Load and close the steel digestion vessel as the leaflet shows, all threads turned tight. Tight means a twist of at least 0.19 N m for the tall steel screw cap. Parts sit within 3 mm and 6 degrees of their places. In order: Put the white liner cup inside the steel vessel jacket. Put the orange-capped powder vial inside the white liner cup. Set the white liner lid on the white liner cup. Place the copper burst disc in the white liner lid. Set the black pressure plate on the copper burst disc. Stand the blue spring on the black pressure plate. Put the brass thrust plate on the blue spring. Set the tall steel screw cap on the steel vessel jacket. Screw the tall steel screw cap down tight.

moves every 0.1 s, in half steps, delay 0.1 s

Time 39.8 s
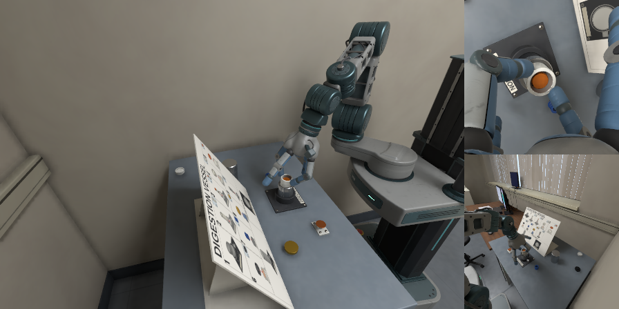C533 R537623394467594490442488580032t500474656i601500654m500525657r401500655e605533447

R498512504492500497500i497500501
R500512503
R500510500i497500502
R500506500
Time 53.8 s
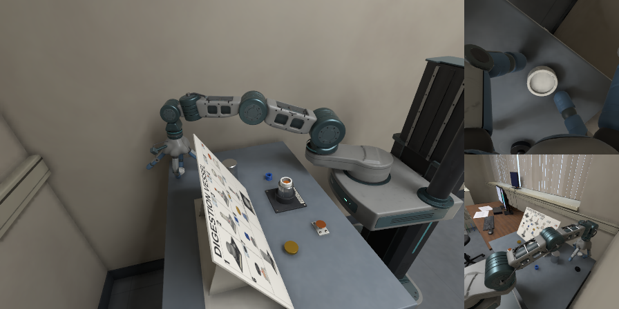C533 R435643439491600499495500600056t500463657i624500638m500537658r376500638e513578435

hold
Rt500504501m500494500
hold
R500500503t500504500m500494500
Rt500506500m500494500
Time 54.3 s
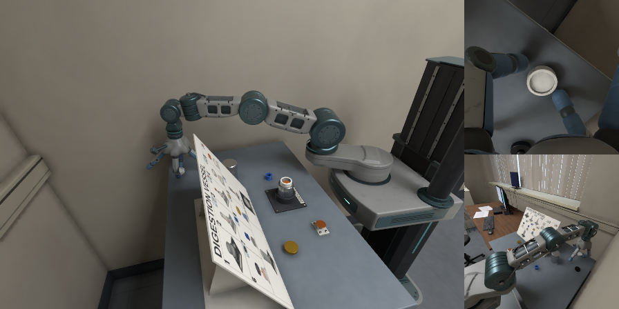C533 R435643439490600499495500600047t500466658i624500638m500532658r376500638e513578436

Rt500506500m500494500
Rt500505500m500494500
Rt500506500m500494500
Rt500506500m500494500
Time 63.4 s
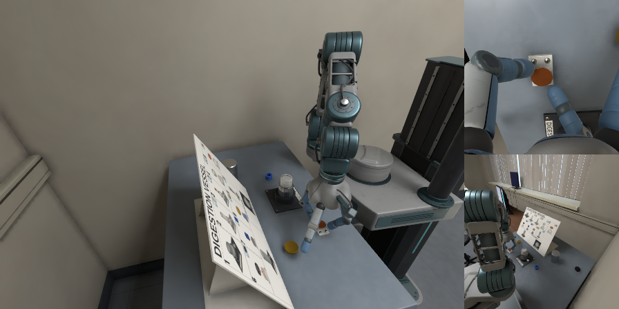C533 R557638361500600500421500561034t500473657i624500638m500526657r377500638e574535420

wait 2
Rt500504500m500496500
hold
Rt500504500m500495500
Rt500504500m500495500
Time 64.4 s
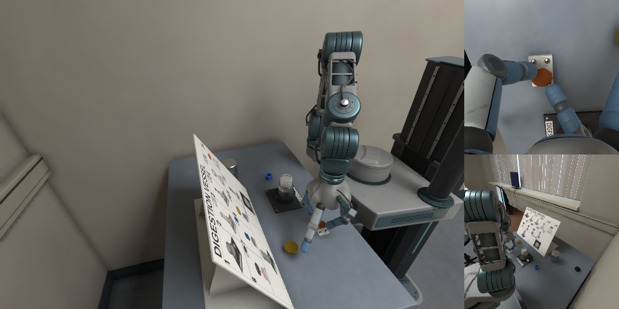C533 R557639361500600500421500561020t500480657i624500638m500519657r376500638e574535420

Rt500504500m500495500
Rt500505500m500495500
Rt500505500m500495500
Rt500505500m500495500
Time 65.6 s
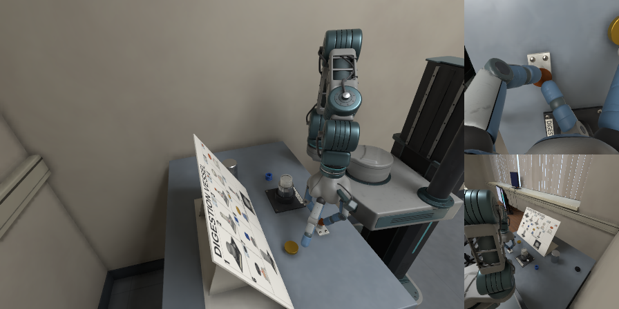C533 R556634362494599490423502564008t500486657i614500646m500513657r384500645e578534431

R483442532475506514500i494500504r507500505
R472440550482506513500i494500504r506500504
R463442563491508511500i495500503r506500504e547504582
R455454573501508504500
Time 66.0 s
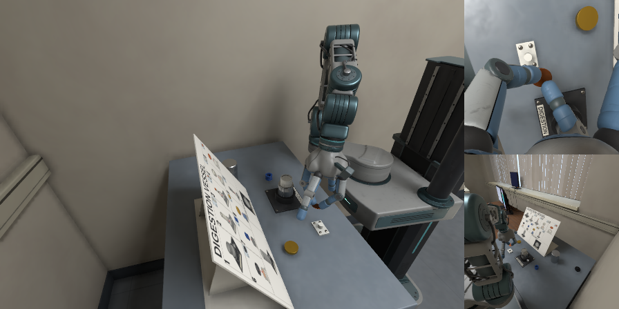C533 R551621370484596476425504567008t500486657i607500650m500513657r392500650e586534451

R452468578511508498500
R451482571517508490500
R457494563522508485500
R465502551524506481500
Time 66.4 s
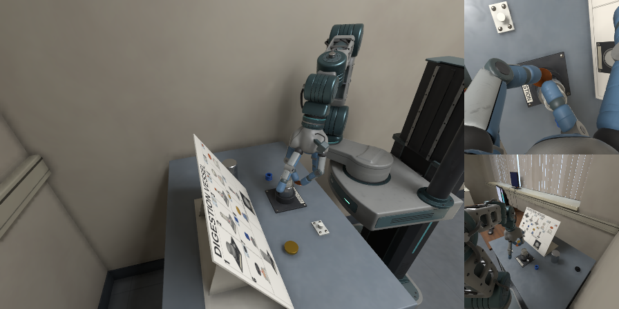C533 R542615386486598484430501571008t500486657i605500652m500513657r395500652e591534453

R473508538522506480500
R480512523518506484500
R490514512512504489500
R497508506506502495500
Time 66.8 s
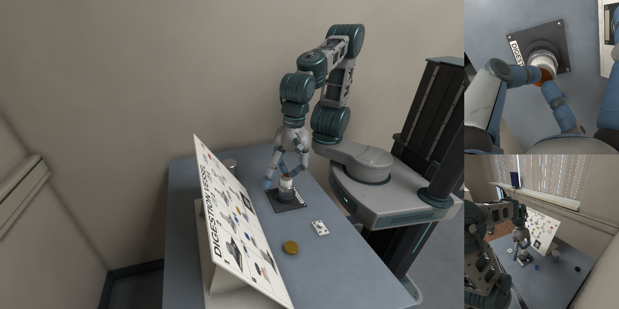C533 R537617393497600497432500574008t500486657i605500652m500513657r395500652e586533447

hold
R500500500
hold
hold
R499504499
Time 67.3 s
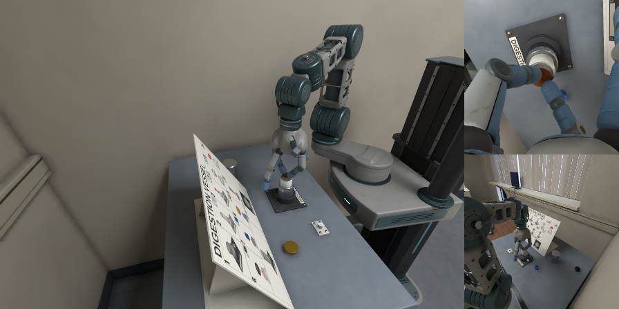C533 R537618394500600500433500574008t500486657i605500652m500513657r395500652e585533445

R497508497
R499508499
R500506500
R500504500
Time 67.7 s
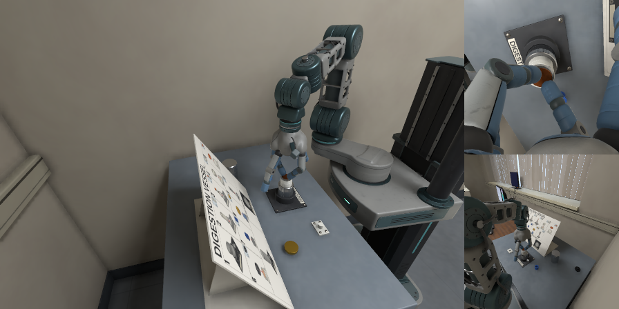C533 R536619394500600500433500574008t500486657i605500652m500513657r395500652e584533444

R500504500
hold
hold
hold
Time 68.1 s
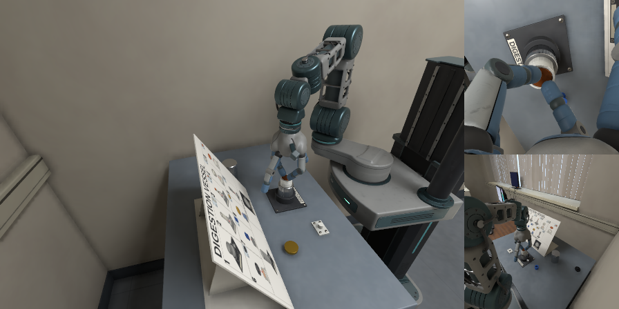C533 R537620394500600500433500574008t500486657i605500652m500513657r395500652e584533444

R500500500500502500500t500502499i501500499m500496498r499500499
Rt500494500i509500495m500505499r491500494
Rt500486501i516500489m500515501r486500490
R500498500t500483501m500519501r484500488
R500496500t500486501i512500490r488500491
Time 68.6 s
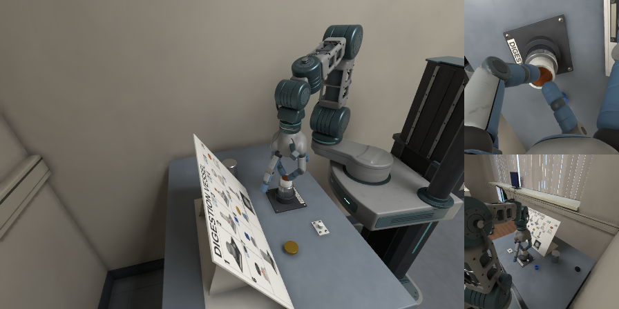C533 R537620394500600500434500575023t500478657i615500646m500520657r386500646e584533444

R500492500t500494500r492500494
R500486500
R500482500
R500488500
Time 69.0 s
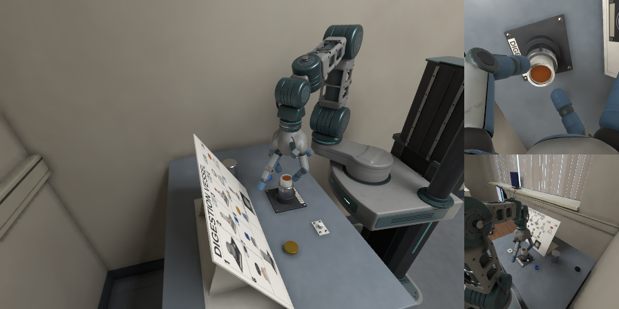C533 R537618394500600500434500575044t500469657i624500638m500531658r376500638e584533445

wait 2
Rm500501500
Rt500491503i496500504m500509503r504500504
Rt500471506i487500511m500529506r514500511
R500498500t500452503i476500516m500549503r524500516
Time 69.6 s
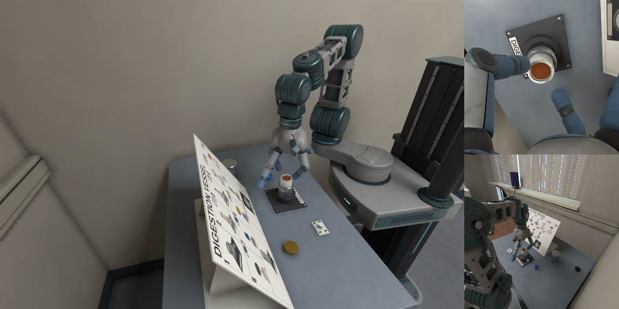C533 R537617394500600500434500575052t500464659i623500639m500535659r377500640e585533445

Rt500450498i473500516m500553498r526500516
Rt500464494m500539494r520500510
Rr511500505
hold
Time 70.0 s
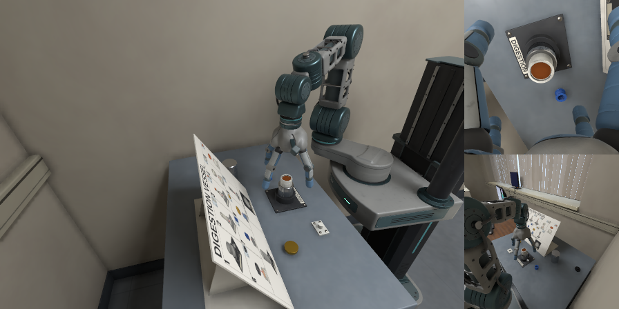C533 R537616394500600500434500575153t500413660i598500655m500585661r402500655e585533445

hold
R497492503499498501500t500506500i493500501m500495500r507500501
R491482508497498503500t500512500i487500500m500488500r513500500
R478476523495498507500t500512500i488500500m500488500r512500500
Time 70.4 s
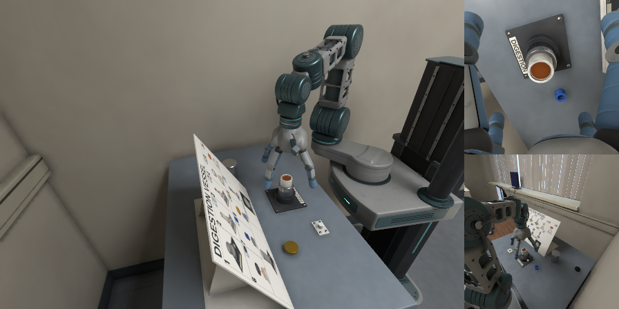C533 R536615394499600499433500574160t500410658i591500658m500591658r409500658e585533446

R464476538494498511500t500511500i489500500m500489500r511500500
R446480554492496512500t500511500i489500500m500489500r511500500
R433486566492496515500t500511500i488500500m500489500r512500500
R424494574495496518500t500511500i489500500m500489500r511500500
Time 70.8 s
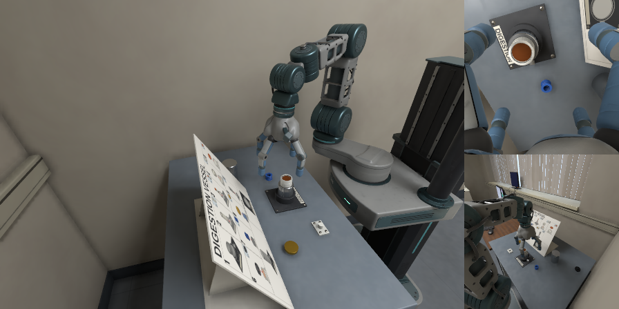C533 R527611403492599494431499573132t500425658i577500658m500576658r423500658e590533450

R423500578498498521500t500511500i489500500m500489500r511500500
R421504580499498520500t500511500i489500500m500489500r511500500
R420508578502498520500t500511500i489500500m500489500r511500500
R420512578505498520500t500511500i489500500m500489500r511500500
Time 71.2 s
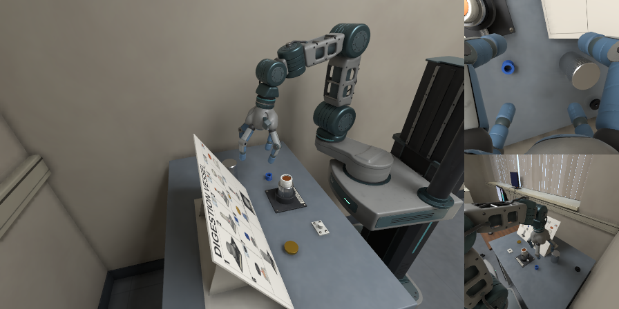C533 R512610418480598491430492571109t500437658i565500658m500565658r435500658e590533451

R421514577508496517500t500512500i488500500m500489500r512500500
R421518577509498513500t500512500i488500500m500488500r512500500
R419522574510498508500t500512500i488500500m500488500r512500500
R419526574510498505500t500511500i488500500m500488500r512500500
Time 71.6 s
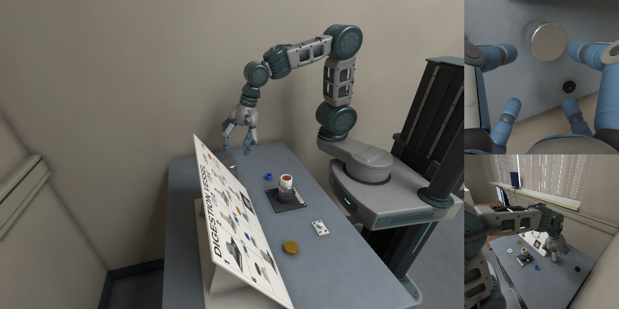C533 R493614437469595496430480569079t500453658i551500658m500551658r449500658e580535450

R422530571508498503500t500506500i488500500m500488500r511500500
R427536569507498505500t500504500i494500500m500494500r506500500e433526515
R432542562506496503500i498500499m500498499r502500499
R447546551t500507499i493500498m500492498r508500498
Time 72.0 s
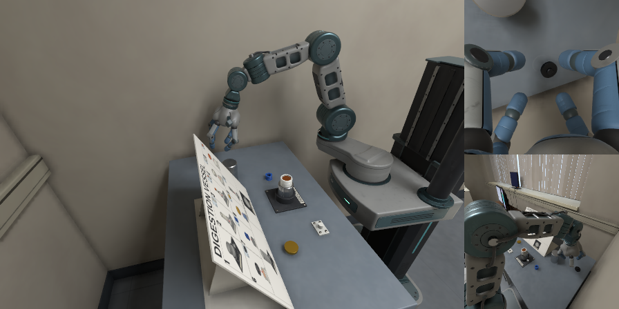C533 R478619450467594500429476567060t500461658i540500658m500540658r460500658e569538452

R459546535503498503500t500501500i498500500m500498500r502500500
R478538517503498503500
R490526507501498501500
R497514500m500501500
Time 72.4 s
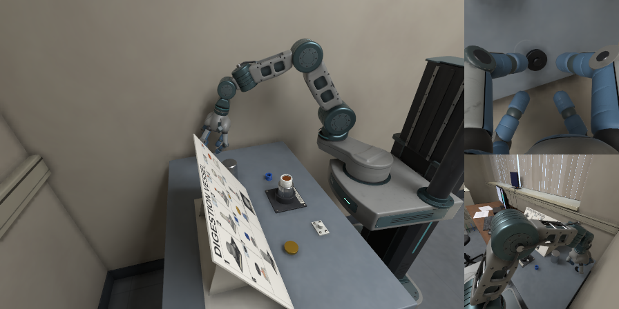C533 R469629459466594501428474565054t500464658i537500657m500537658r463500657e559543455

hold
hold
hold
R494514500501500489500
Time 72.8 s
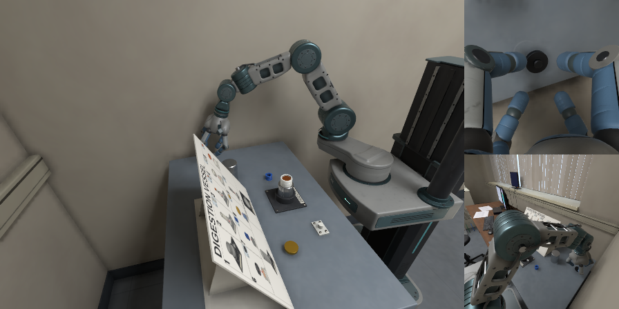C533 R469630459466594501428474564055t500463658i537500658m500537657r463500658e559543455

R489528499500500476500
R483536499499500469500
R483536499500500467500
R486534499500500467500
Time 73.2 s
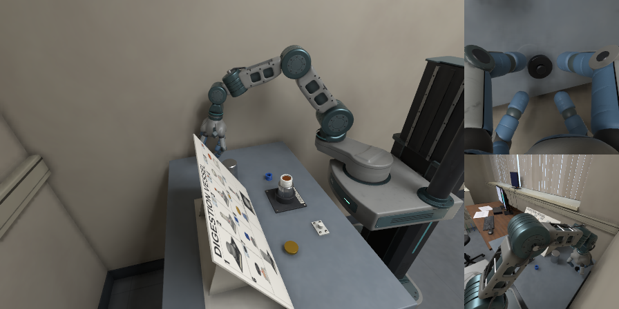C533 R467636459483599500425487564056t500463658i537500658m500537657r463500658e544551453

R489530499500500470500
R494524500501500483500
R500518500
R500510500500500500500
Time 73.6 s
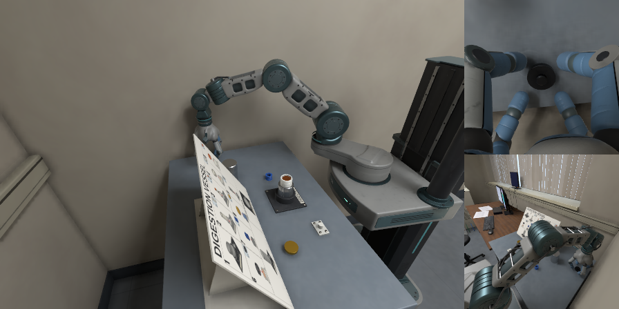C533 R466642459500600500423500564056t500463658i537500658m500537657r463500658e535557452

R500506500
R500504500
hold
hold
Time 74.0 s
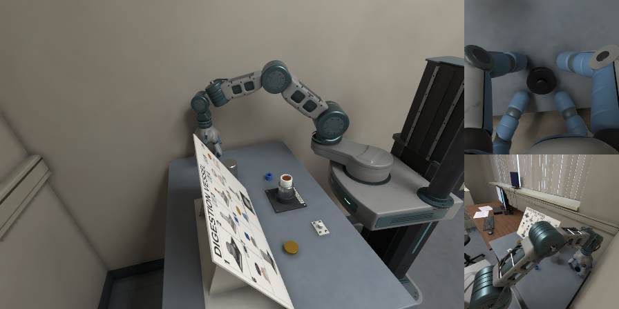C533 R466643459500600500423500564056t500463658i537500658m500537657r463500658e535558452

Rt500506500i495500500m500495500r505500500
hold
Rt500506500i494500500m500495500r505500500
Rt500506500i494500500m500495500r505500500
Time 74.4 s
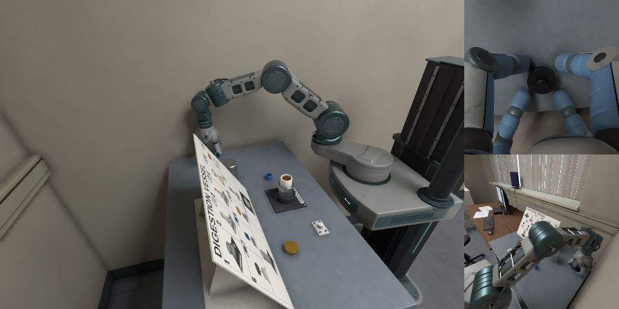C533 R466643459500600500423500564047t500468658i534500658m500534657r466500658e535558452

Rt500506500i495500500m500495500r505500500
Rt500506500i495500500m500495500r505500500
Rt500506500i494500500m500495500r505500500
Rt500506500i495500500m500495500r505500500
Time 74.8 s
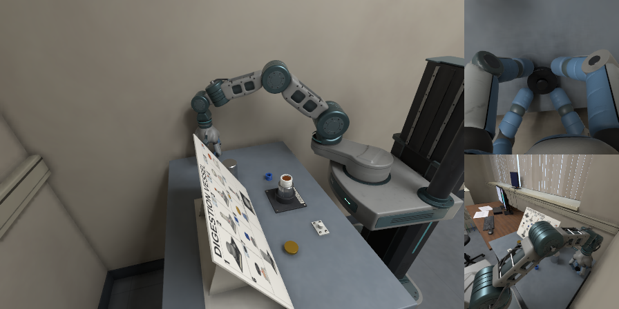C533 R466643459500600500423500564036t500474658i528500658m500529658r472500658e535558452

Rt500501500i497500500m500500499r505500500
Rt500504498i496500498m500495498r504500498
R499502501t500507496i491500496m500490496r508500496
Rt500510495i486500494m500486494r512500494
R500494500m500486494
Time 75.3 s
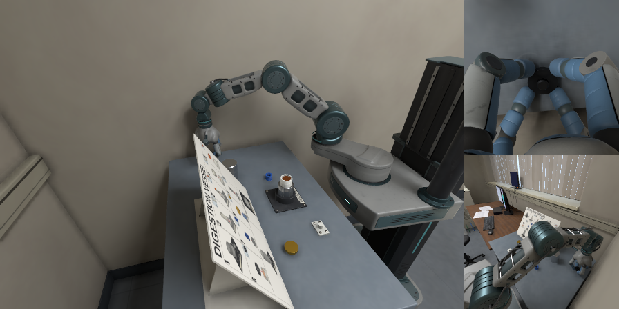C533 R466643459500600500423500564033t500476658i526500658m500528658r474500657e534558452

R501484499500502503500r512500495
R506470495501502507500
R512454492501502510500t500508497m500487495
R522438480499502514500
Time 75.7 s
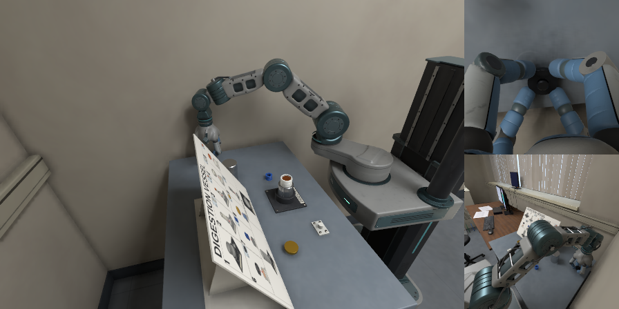C533 R466639459497600500424497565032t500477657i526500658m500528657r474500657e539553451

R538428468498504515500
R555430453498504515500e592446495
R565438444496502517500
R574446438495502515500
